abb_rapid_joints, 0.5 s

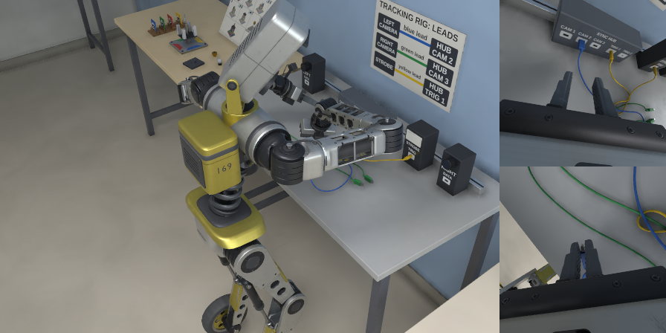R joints 87 11 -104 101 -96 53 30, 358 103 91, -1 40 -92, 87 -44 -20, 9. L joints 8 60 -16 123 -136 50 42, 485 263 133, 75 -28 -60, -13 -95 28, 32. Torso joints 435. Base. Camera -531 -1094 1226, 37 68 -64, 86 -51 -6
T_ROB_R: MoveAbsJ [87.4,11.2,-103.6,101.4,-95.5,53.1,30.2], vmax, fine, tool0;
T_ROB_R: g_MoveTo 8.9;
T_ROB_L: MoveAbsJ [7.8,59.9,-16.2,122.8,-136.0,49.8,41.6], vmax, fine, tool0;
T_ROB_L: g_MoveTo 32.2;
Set_torso [434.6];
Set_base [0.0,0.0,0.0];

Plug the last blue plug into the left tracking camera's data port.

T_ROB_R: MoveAbsJ [82.9,10.2,-95.6,85.3,-90.4,46.8,43.9], vmax, fine, tool0;
T_ROB_R: g_MoveTo 0.0;
T_ROB_L: MoveAbsJ [3.7,52.6,-12.8,124.1,-137.8,46.8,50.3], vmax, fine, tool0;
